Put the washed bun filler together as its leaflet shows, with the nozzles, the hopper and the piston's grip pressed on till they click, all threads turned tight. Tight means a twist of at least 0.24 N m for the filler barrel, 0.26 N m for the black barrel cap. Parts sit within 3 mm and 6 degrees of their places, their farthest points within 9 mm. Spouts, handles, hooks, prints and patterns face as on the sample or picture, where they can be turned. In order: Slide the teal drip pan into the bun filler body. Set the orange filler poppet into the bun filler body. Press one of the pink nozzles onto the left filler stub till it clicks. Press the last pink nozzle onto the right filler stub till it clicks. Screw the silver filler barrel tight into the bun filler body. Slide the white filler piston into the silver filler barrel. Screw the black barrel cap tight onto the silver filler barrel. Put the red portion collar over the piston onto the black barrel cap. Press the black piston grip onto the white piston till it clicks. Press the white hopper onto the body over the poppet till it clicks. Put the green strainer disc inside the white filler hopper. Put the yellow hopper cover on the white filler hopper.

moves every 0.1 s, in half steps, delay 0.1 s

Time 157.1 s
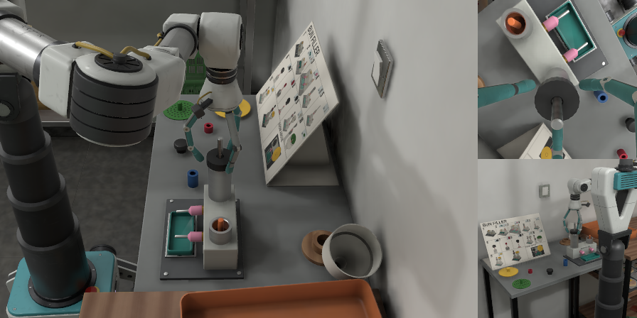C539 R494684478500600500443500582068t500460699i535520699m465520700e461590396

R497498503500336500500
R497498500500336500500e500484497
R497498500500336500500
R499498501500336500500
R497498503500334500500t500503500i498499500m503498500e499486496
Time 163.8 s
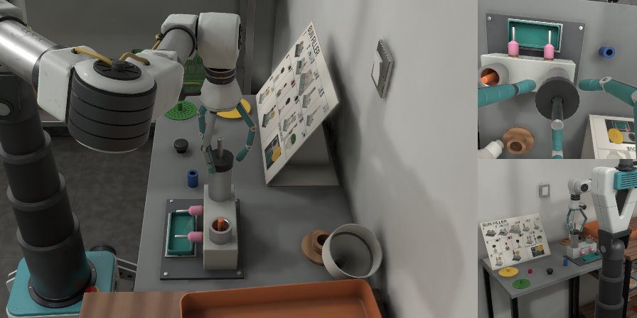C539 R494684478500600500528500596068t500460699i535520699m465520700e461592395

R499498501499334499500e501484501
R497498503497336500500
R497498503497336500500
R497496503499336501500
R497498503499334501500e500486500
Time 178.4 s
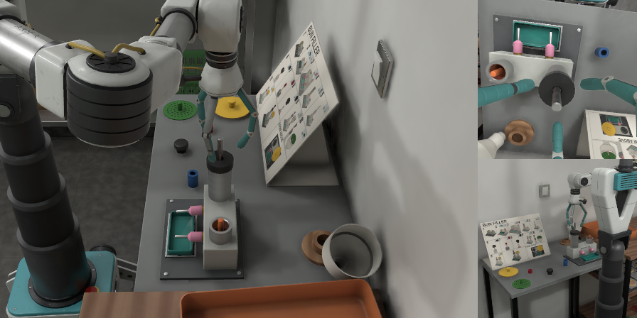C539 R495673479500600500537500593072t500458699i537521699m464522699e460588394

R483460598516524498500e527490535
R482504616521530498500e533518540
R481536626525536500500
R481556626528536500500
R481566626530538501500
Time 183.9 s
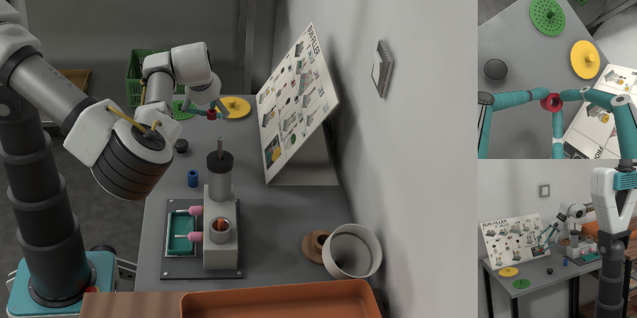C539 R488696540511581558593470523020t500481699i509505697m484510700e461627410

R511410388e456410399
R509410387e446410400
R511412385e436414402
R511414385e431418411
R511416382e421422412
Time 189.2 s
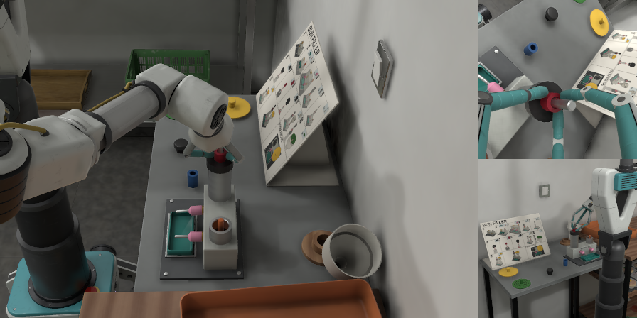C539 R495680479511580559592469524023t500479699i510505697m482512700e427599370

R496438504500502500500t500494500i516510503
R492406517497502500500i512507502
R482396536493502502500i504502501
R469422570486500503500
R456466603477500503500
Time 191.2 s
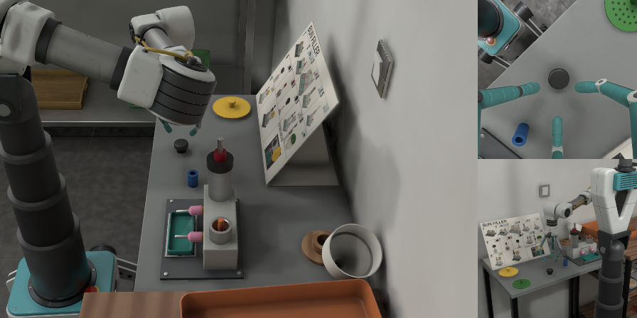C539 R469709538501600502594499534054t500467699i529517699m471517700e477620447

R494530509
hold
hold
hold
hold
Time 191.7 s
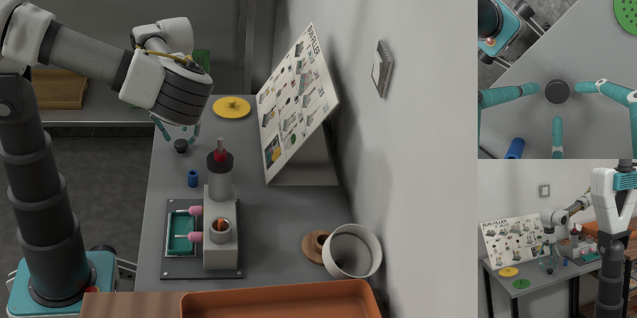C539 R467717540500600500594500534054t500467699i529517699m471517700e476624451

R499514501
R497528500t500502500i498499500m502499500
R497540500t500504499i495497499m506496498
R497540500500502500500t500511498i486492497m515491496
R499528501t500503500i497498500m503498500
R499516501500500500500t500506501i496498501m504498501
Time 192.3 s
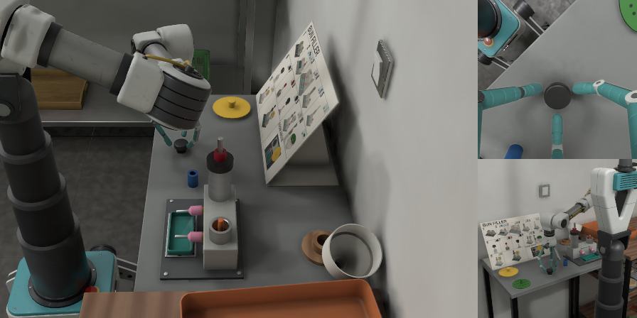C539 R467722540500600500594500533042t500472698i524514698m478513698e475627452

Rt500498501i501501501m499502501
Rt500511497i486492496m514492496
Rt500520493i474484490m526485490
Rt500526491i467481486m533481486
hold
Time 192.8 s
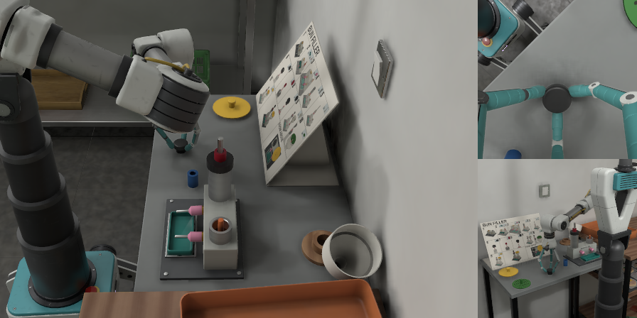C539 R467724540500600500594500533033t500477698i520511698m482511698e474628452

hold
hold
R500474497m531481486e508480494
R503446491
R512416473
R520400453
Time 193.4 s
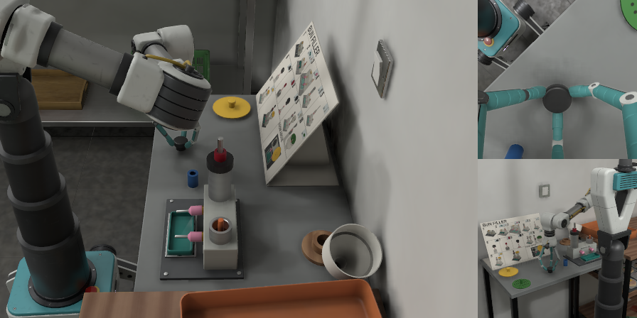C539 R468720539500600500594500533032t500477698i519512698m482511698e475627451

R527392434
R533392423e511424414
R537392416
R537396413
R538396409
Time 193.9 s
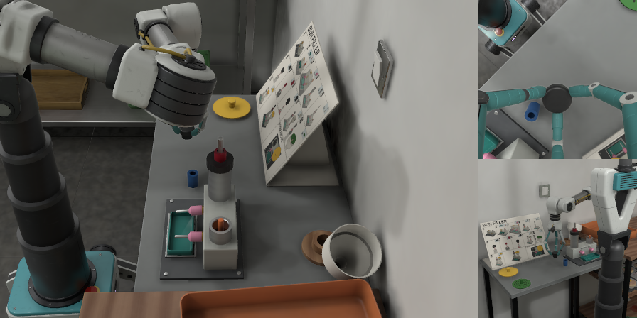C539 R474700526500600500594500533032t500477698i519512698m482511698e478614437

R538398409
R539400407
R539402407
R539404405e465432407
R541404403e459434407
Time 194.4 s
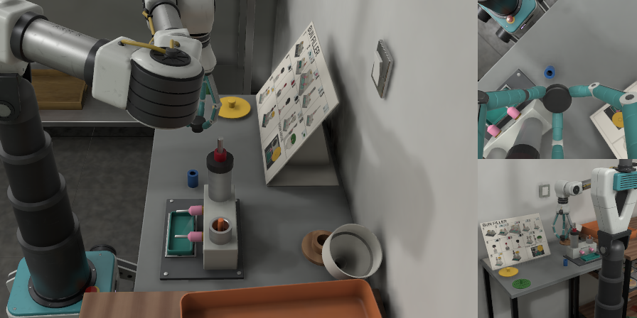C539 R482681508500600501594500533032t500477698i519512698m482511698e474601418

R541406403e455434412
R541408403e451446416
R541412406e451450424
R537422410
R533438423
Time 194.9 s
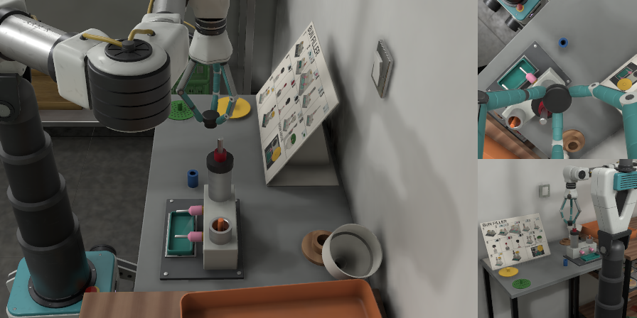C539 R490663488500600500594500533032t500477698i519512698m482511698e466589402

R524456437
R516472460
hold
Rt500523493i469480486
R500496500499500499500
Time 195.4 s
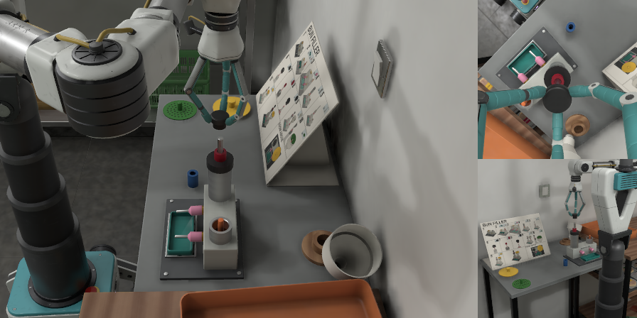C539 R494657478500600500594500533032t500477698i519512698m482511698e460585394

R499498501
hold
R497500503
R497510503
R497520503500500497500
R496530501
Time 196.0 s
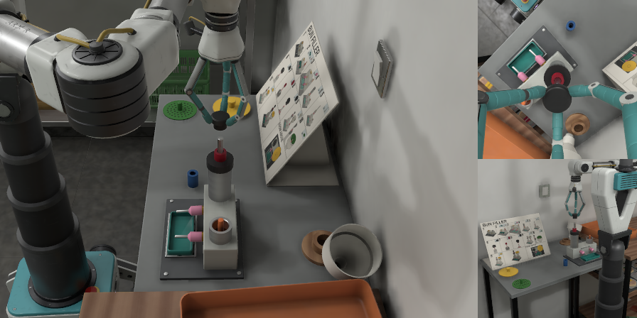C539 R495657478500600500594500533032t500477698i519511698m482511698e460585394

R497532500501500496500
R497530500
R499524501
R499520501
R497518503
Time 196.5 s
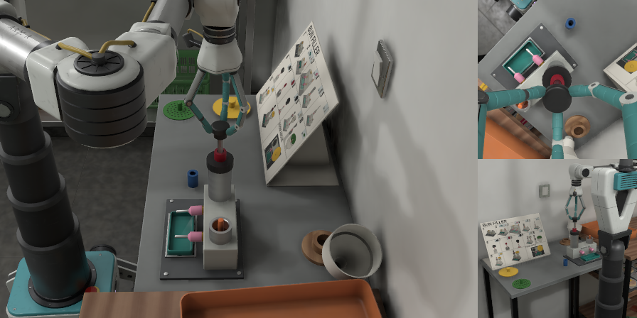C539 R495663478502600500594498533032t500477698i519511698m482511698e459588393

hold
hold
hold
hold
R499506501
R499514501
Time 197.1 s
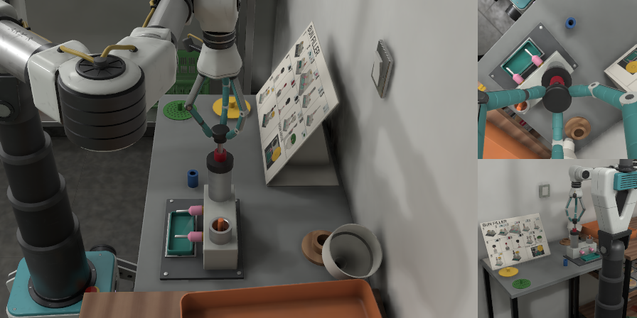C539 R495665478502600501594498533032t500477698i519511698m482511698e459589393

R499522501
R499524501
R497526500
R497532500
R497532500t500524492i468482487
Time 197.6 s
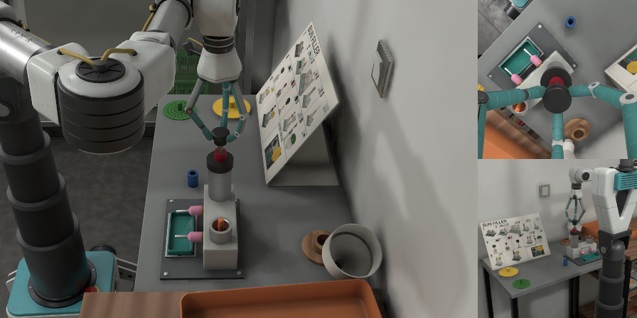C539 R495667478503600501594497533032t500477698i519511698m482511698e459591393

hold
hold
hold
R497514500
R499500501
R499498501
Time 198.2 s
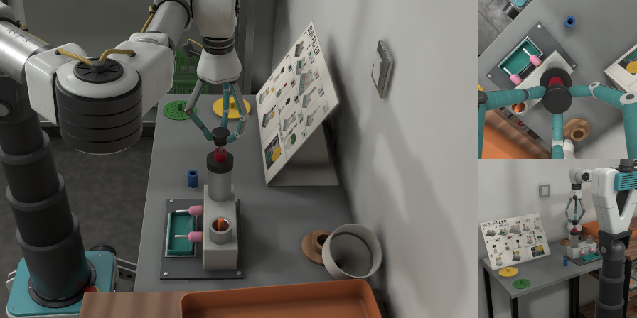C539 R495668478503600501594497534032t500477697i519512698m482511698e459591393

Rt500518495i476486491m523486491
R496500501500498500500t500506499i492495498m508495498
Rt500499500i500501500m500501500
Rt500499500i501501500m499501500
R497498503t500499500i501501500m499501500
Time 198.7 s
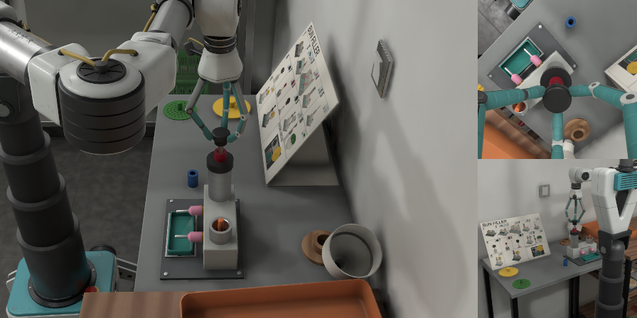C539 R495667478502600501594498534034t500476697i520512698m481511698e459591393

R499474501t500498500i501501500m499501500
R504452496500502500500t500494500i506503500m494503500e493472490
R531448474504504499500t500492501i507504500m492504500
R559462448508508500500i506503501m493503501
R584488425513510498500t500498502m496502501
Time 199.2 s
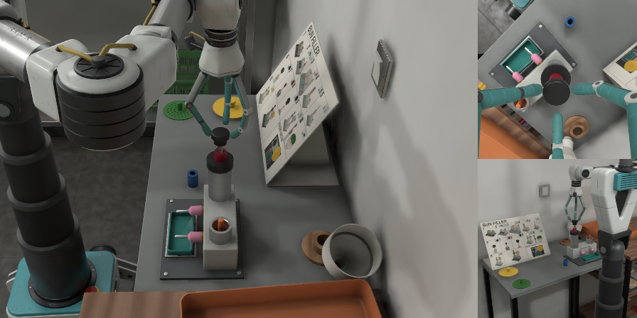C539 R496663477502600501594497534047t500469698i526515699m475515698e458588392

R596510412516512498500t500500501
R600526408518512498500
R600536408520514497500
R600540408520514497500e473518476
R599544409520514497500t500497500i503501500m497502500
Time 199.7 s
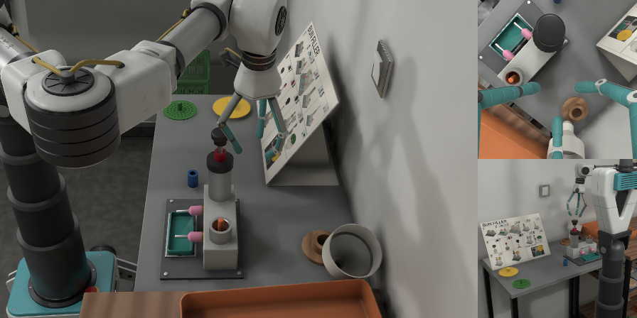C539 R514664462503599512596494526054t500467699i529517699m472517699e451590385

R600546411518514498500t500491500i507504500m492504500
R599548412518514498500t500486500i512507500m488507500
R599550412518514498500t500483500i515509500m485508500
R599552412518514498500t500483500i516509500m485509500
R596556412518514498500t500483500i516509500m484509500
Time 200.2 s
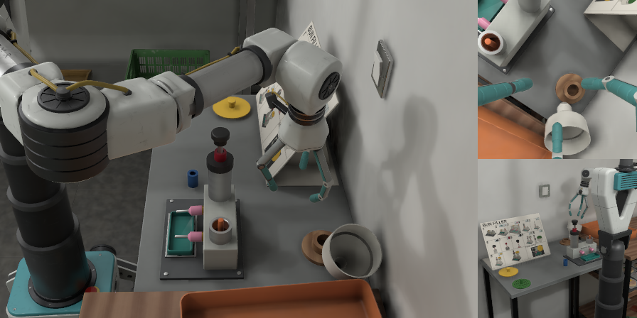C539 R534673445505597524598491516081t500453699i540523700m460523700e450594384

R595556416518514498500t500483500i515509500m485509500
R591558421518512498500m489506500
R584556428516512498500
R570552442511508500500i502501500
R553544460507506498500
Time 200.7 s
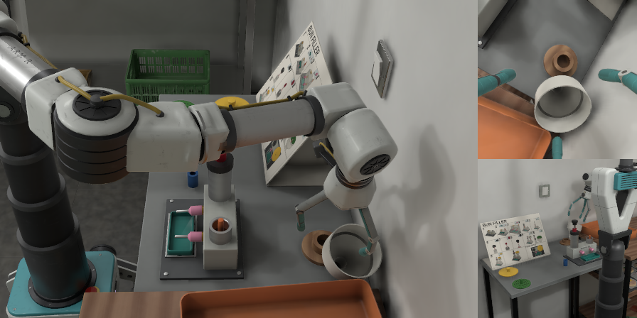C539 R553685429507593536599490506126t500430699i560535700m440534700e457601392

R531530477
hold
hold
hold
hold
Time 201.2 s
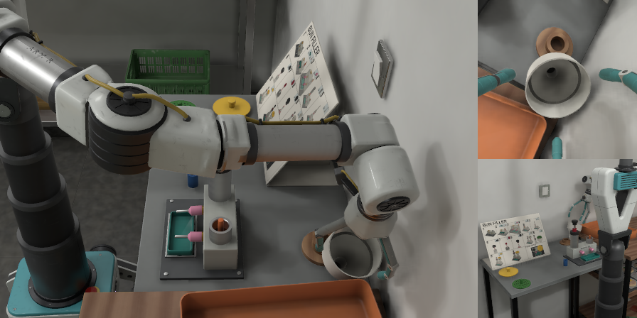C539 R561691424508592539599489504127t500430699i560535700m440535700e463605400

hold
R499512510e513502518
R502526516
R502542524499502501500
R500552528
R498554528
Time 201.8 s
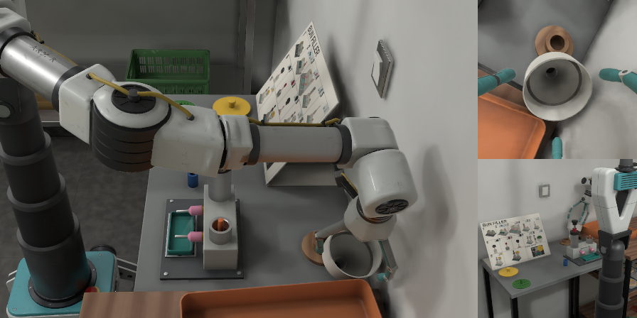C539 R561694425508592539599489503127t500430699i560535700m440535700e465605402

R493550527500502500500t500503500i498499500m502499500
R495534517t500509500i493496500m507496500
R495518511500500500500t500512500i490494500m510494500
Rt500512500i490494500m510494500
R496498504499498499500t500501500i499499500m510495500
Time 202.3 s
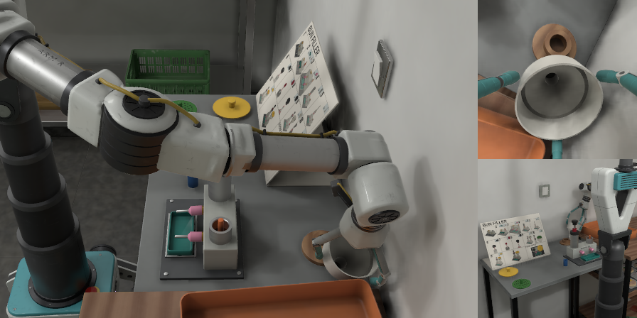C539 R561703429508592539599490502112t500438699i555532700m446531700e466610406

Rt500508500i489493500m510495500
Rt500518499i477485499m521488499
Rt500527498i465480497m529483497
Ri467480496
hold
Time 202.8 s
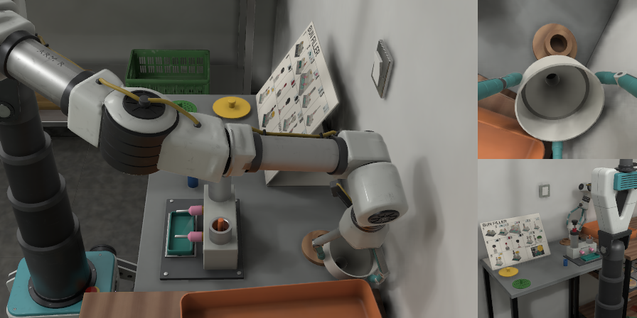C539 R561704429508592539599490503106t500442699i553531700m450529700e466610406

Ri468479496m529483496
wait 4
R494496503
hold
hold
hold
R483468506i469478496m530484496
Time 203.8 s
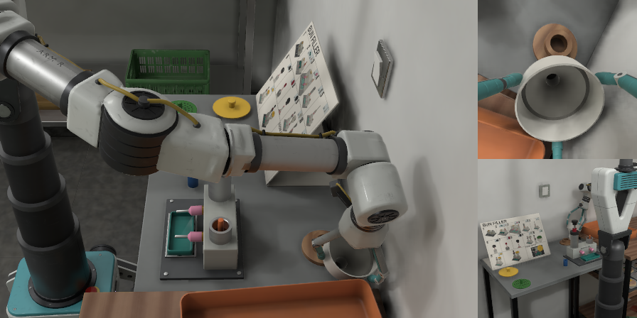C539 R561704429508592539599490503105t500442699i552531700m450529699e466610406

R469440509
R447408515497492494500
R424390518493482490500e433442402
R401390527488470486500
R386396532483460483500
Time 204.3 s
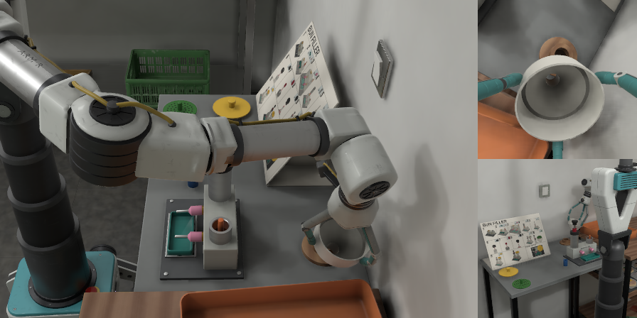C539 R554691431509593537599487508105t500442699i553531700m451529699e458605394

R372408537481454482500
R366416540478450482500
R362422542478450482500
R362428542479448485500
R358434541479448485500
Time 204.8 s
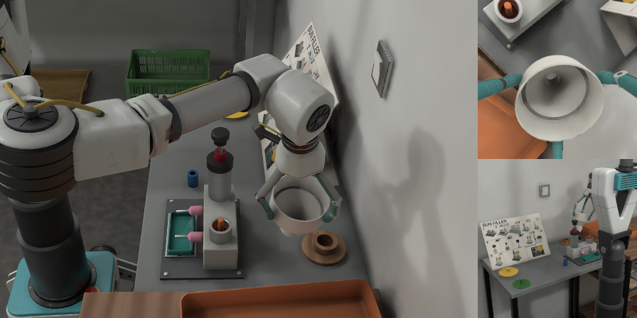C539 R530674437512596526589478540105t500442699i553531700m451529699e441595377

R358440541477448486500e429476459
R358452541479450488500e436478466
R365466539479454490500
R387490533484464493500m528483496
R416508524490476496500
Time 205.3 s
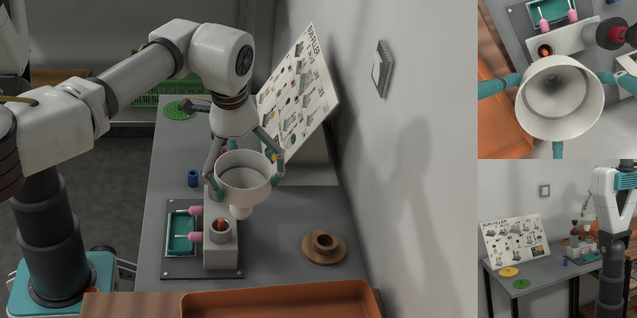C539 R504665443514598516569479569105t500442699i553531700m451529699e428591370

R448514514
R472510509499494501500
hold
hold
R497498503
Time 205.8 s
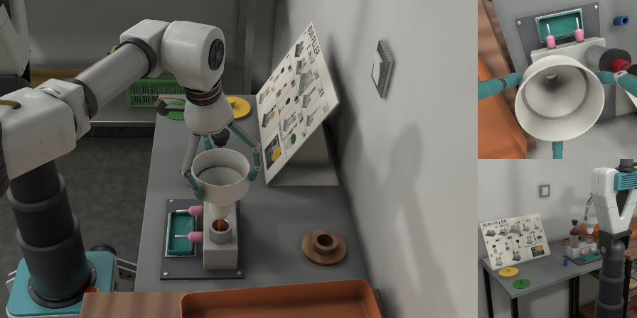C539 R495667446513598514563481575105t500442699i553531700m451529699e424591368

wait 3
R499498501
hold
hold
R500510503
R500522503
R501530501
R501530501
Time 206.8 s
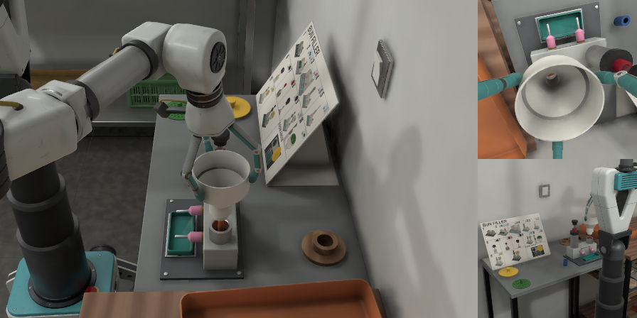C539 R496669445513598514563481575105t500442699i553531700m451529699e424592368

R500526503499500499500
R497524503
R497524503
R499526501
R499530501
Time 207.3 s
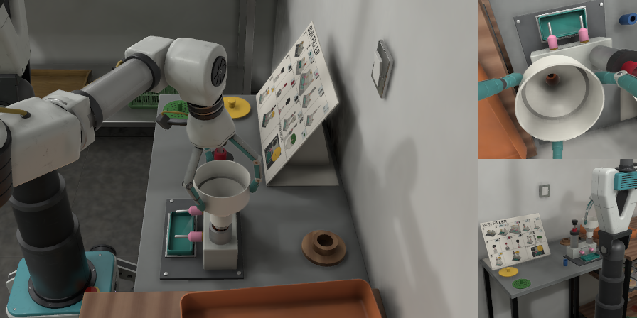C539 R496675445513598514563481575105t500442699i553531700m451529699e425594368

R499536501
R499538501
R499536501
R499536501
Ri467481497m528483497
